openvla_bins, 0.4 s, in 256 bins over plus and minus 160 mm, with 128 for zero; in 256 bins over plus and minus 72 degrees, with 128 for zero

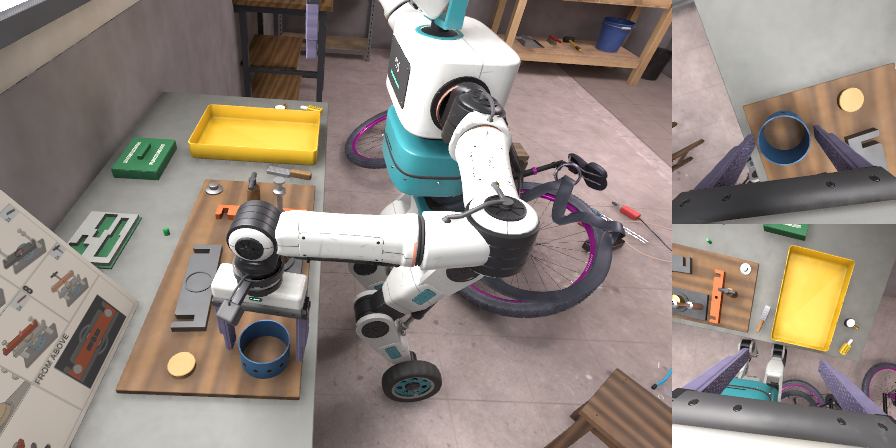R -61 -443 1018, -7 75 65, -6 -66 75, 128. L -118 203 693, -7 75 66, -99 -14 6, 108. Base. Camera 656, 7 -75 -65

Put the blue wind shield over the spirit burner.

128 128 128 128 128 128 255 128 128 128 128 128 128 145 128 128 128
